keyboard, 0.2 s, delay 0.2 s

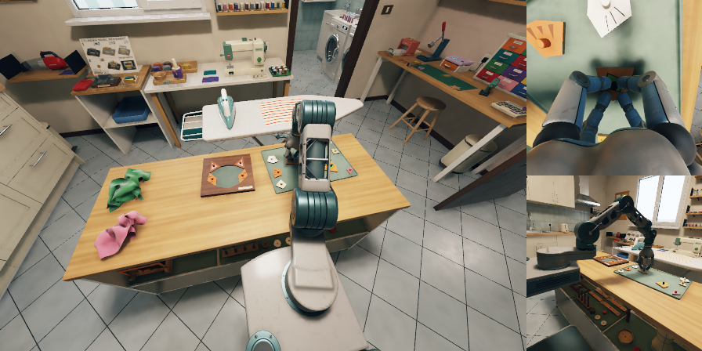R 167 708 702, 0 100 0, 79 0 61, 22, tips 0 -20 157, 20 0 157, 0 21 158, -21 0 158. Base. Camera 751, 0 78 62, 100 0 0

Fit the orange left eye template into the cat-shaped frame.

> a1 f1
